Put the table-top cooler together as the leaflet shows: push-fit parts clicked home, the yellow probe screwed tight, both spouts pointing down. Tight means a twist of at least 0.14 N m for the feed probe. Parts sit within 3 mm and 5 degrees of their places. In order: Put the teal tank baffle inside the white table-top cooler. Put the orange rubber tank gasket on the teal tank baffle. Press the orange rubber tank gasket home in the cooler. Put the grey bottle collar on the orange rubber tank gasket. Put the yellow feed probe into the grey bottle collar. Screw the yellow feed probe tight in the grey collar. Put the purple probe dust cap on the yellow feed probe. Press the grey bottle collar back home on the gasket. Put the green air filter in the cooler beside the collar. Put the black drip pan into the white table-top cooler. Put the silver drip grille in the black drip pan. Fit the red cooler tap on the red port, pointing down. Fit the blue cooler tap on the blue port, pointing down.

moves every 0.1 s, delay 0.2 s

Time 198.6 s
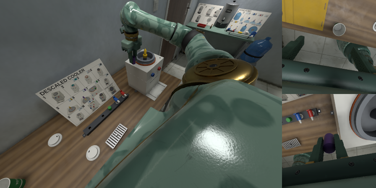C553 R491584382499600500561501579024e557546357 L387584189500600500560500580110e417526124

R525481539
R522490535
R519497530
R514501523
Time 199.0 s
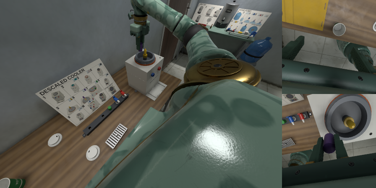C553 R502574398499600499561501579024e556544358 L387584189500600500560500580110e417526124

R509503516
R504502509
R501501503500499500500
R500500500
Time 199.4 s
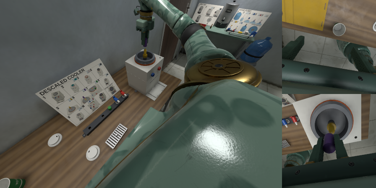C553 R507575407500600500561501579024e554544358 L387584189500600500560500580110e417526124

hold
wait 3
R500500499
hold
hold
